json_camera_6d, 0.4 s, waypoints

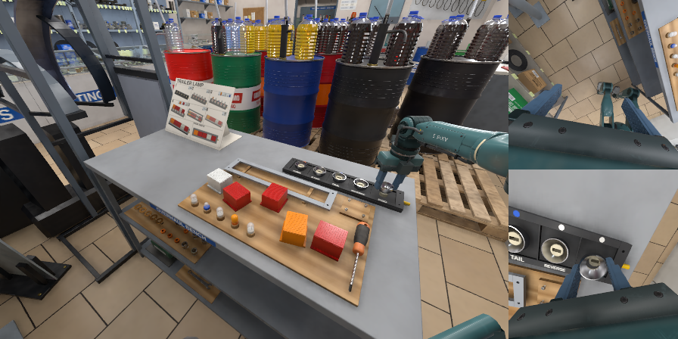R 445 54 671, 0 82 58, 100 3 -4, 46. L -449 7 212, 1 82 58, 96 -17 22, 110. Base. Head -16 35. Camera 484, 0 -82 -57
{"right": {"position": [0.445, 0.054, 0.671], "rotation": [0.046, -0.576, 0.816, 0.999, 0.025, -0.039], "gripper": 0.046}, "left": {"position": [-0.449, 0.007, 0.212], "rotation": [-0.273, -0.552, 0.788, 0.962, -0.168, 0.216], "gripper": 0.110}, "base": [0.000, 0.000, 0.000], "head": [-0.280, 0.611]}

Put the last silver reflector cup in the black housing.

{"right": {"position": [0.448, 0.062, 0.676], "rotation": [0.046, -0.576, 0.816, 0.999, 0.025, -0.039], "gripper": 0.036}, "left": {"position": [-0.449, 0.007, 0.212], "rotation": [-0.275, -0.551, 0.788, 0.961, -0.158, 0.225], "gripper": 0.110}, "base": [0.000, 0.000, 0.000], "head": [-0.280, 0.611]}
